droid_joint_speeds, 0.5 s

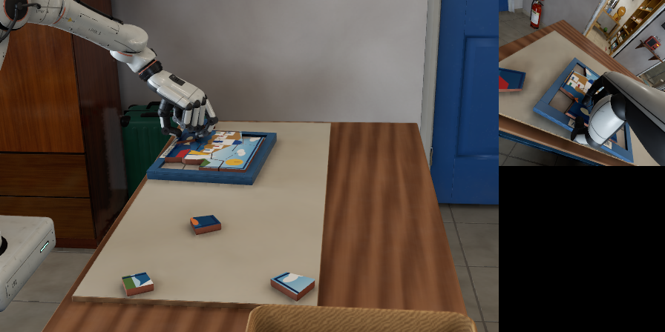R joints -65 24 94 -61 65 76, 443 523 44, 0 2 -100, 100 -9 0, 21, tips 24 38 155, 24 95 156, 9 64 89, -14 61 80, -31 59 72. Torso joints 385. Base. Camera 857 -1289 697, -13 92 -37, 99 13 -3

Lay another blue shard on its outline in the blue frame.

[0.00, 0.01, 0.01, 0.00, -0.02, 0.02, 0.96, 0.000, 0.000, 0.000, 0.000, 0.000, 0.000, 0.000, 0.000, 0.000, 0.000, 0.000, 0.000, 0.000, 0.000, 0.000, 0.000, 0.000, 0.000, 0.000]
